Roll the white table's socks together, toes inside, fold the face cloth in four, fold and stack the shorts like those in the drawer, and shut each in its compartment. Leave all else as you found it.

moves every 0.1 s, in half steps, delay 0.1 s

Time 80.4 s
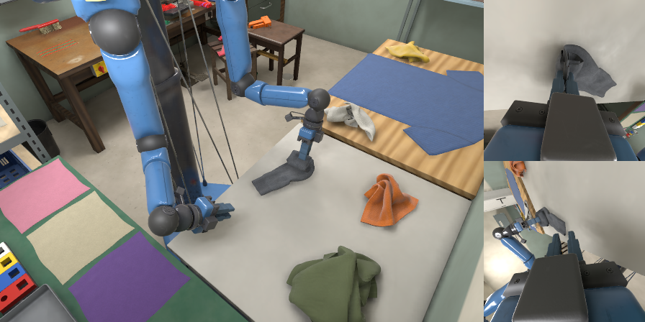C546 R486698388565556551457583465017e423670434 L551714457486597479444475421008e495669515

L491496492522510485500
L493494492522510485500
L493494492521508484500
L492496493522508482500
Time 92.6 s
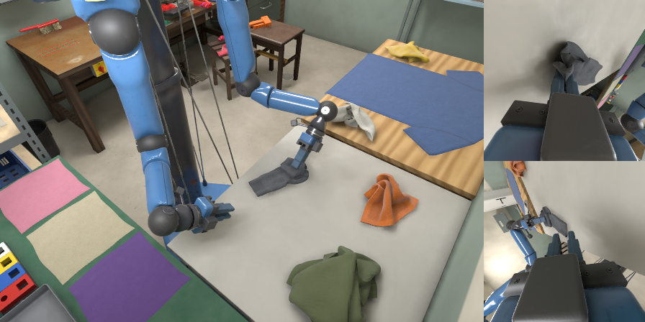C546 R486698388566555551457583465017e423670434 L544720451454576455446436446008e500669514

L497492498513500489500
L493488496513502485500
L493486496513502485500
L493486496515502486500
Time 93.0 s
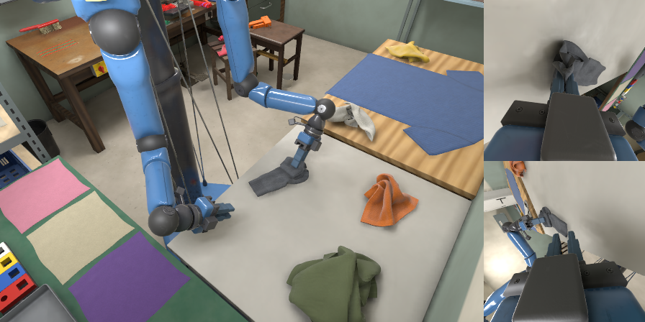C546 R486698388565555551457583465017e423670434 L543718451461584462440445442008e498669514

L492486493516504484500
L493486492516506484500
L492486493517506482500
L492486493515504481500
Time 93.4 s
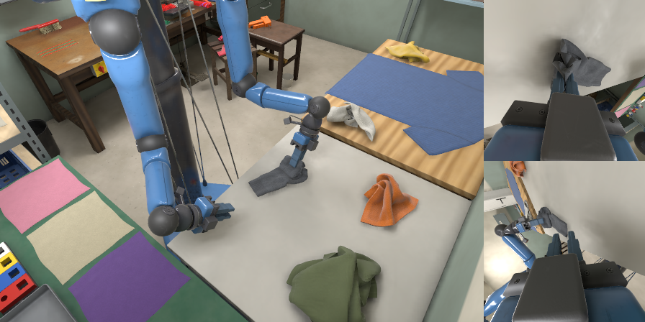C546 R486698388565556551457583465017e423670434 L542715449471592474432461438007e497669514

L491486492514504483500
L491490492516506484500
L491494492515506481500
L491494492516506479500
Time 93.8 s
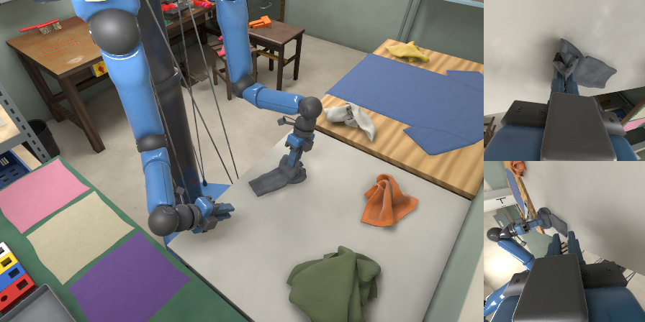C546 R486698388565556551457583465017e423670434 L540712447485598487425481437007e495669513

L491494492516506479500
L489494491515506481500
L489494491515506481500
L491492492515506481500
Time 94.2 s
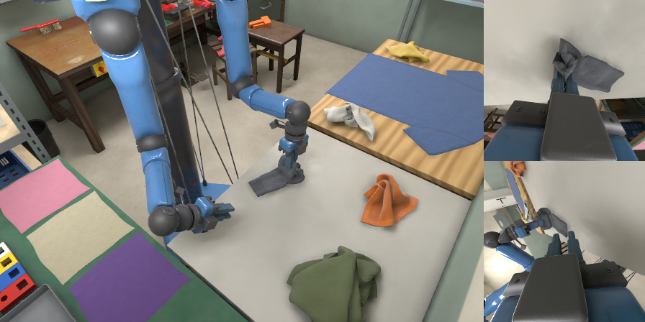C546 R486698388565556551457583465017e423670434 L538711446498600499421498439007e495669511

L491494492515506481500
L490498494516506479500
L488502493515506478500
L488504493515506478500
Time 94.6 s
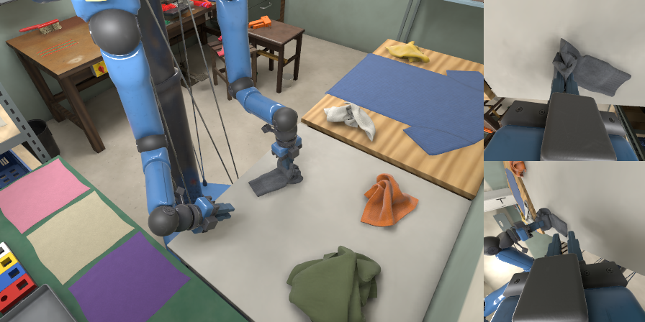C546 R486698388565556551457583465017e423670434 L535710444514598510420517443007e494669509

L490504494516506477500
L491502492516506477500
L489502491515506478500
L488502493515506478500
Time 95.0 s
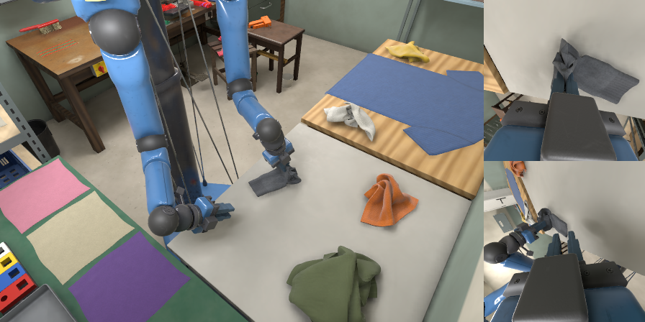C546 R486698388565556551457583465017e423670434 L533711442531593520422537450007e492669507

L488502493516506477500
L488504493514504476500
L488508493513504477500
L488512493513504477500
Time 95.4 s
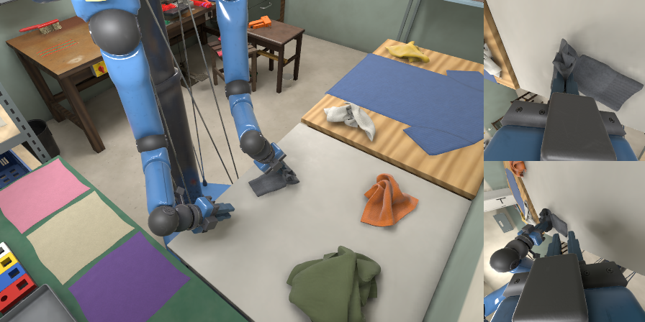C546 R486698388565556551457583465017e423670434 L530712441548583529429556458007e491668503

L488512493513506477500
L490510494514506476500
L490510494513504477500
L491510495511504481500
